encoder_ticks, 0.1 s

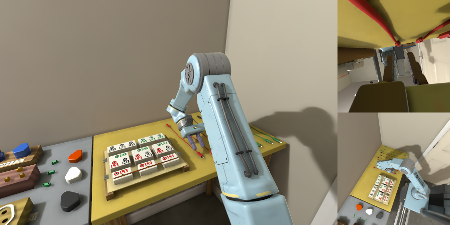R joints 11 40 3 95 -53 125 -50, 438 -91 40, -83 -1 -56, 1 -100 0, 27. Torso joints 349. Camera 0 198 426, 84 -35 -41, -39 -92 -4
2178,2499,2080,3133,1442,3475,1479,27,349

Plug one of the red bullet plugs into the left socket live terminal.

2185,2507,2095,3166,1446,3411,1506,22,349
